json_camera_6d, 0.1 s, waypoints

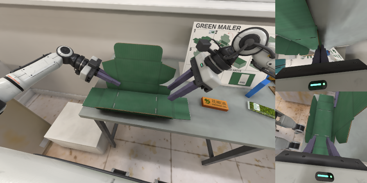R 138 4 456, -52 49 70, 15 -75 64, 46. L -100 -45 570, 84 44 31, 15 -75 65, 3. Base. Head 12 50. Camera 464, 0 -64 -76
{"right": {"position": [0.138, 0.004, 0.456], "rotation": [-0.839, -0.442, -0.316, 0.154, -0.751, 0.643], "gripper": 0.046}, "left": {"position": [-0.100, -0.045, 0.570], "rotation": [-0.521, 0.495, 0.695, 0.154, -0.747, 0.647], "gripper": 0.003}, "base": [0.000, 0.000, 0.000], "head": [0.211, 0.871]}

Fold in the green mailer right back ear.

{"right": {"position": [0.165, 0.000, 0.466], "rotation": [-0.781, -0.490, -0.387, 0.154, -0.752, 0.641], "gripper": 0.046}, "left": {"position": [-0.100, -0.044, 0.571], "rotation": [-0.525, 0.495, 0.692, 0.146, -0.749, 0.646], "gripper": 0.000}, "base": [0.000, 0.000, 0.000], "head": [0.215, 0.869]}
